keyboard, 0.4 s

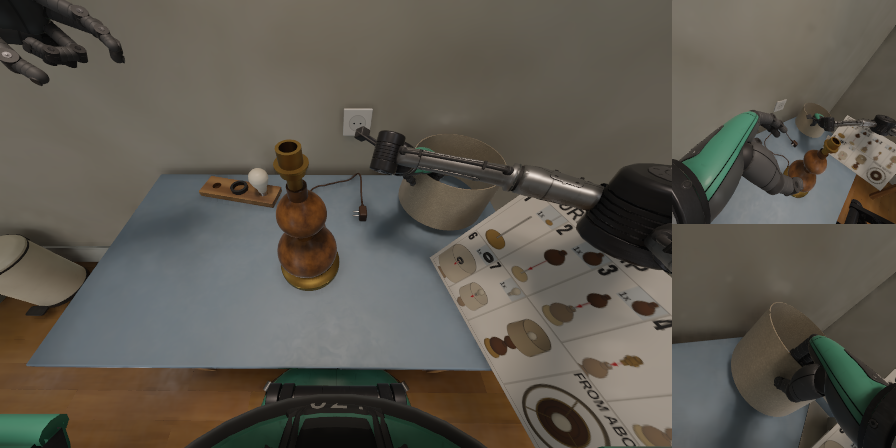R 212 408 451, 23 96 16, 78 -28 56, 0, tips 16 39 124, 19 55 125, 3 51 125, -12 50 122, -27 58 109. L -320 99 328, 74 57 -35, -42 0 -91, 75, tips 15 -2 124, 24 -91 125, 7 -92 125, -10 -40 66, -21 -39 60. Base. Head 0 45. Camera 550, 0 80 60, 100 0 0

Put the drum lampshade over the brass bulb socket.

R> d14 r55 s25 q15 thumb 1 7 -6 index 0 -5 -3 middle 0 -3 -2 ring 1 -1 -1
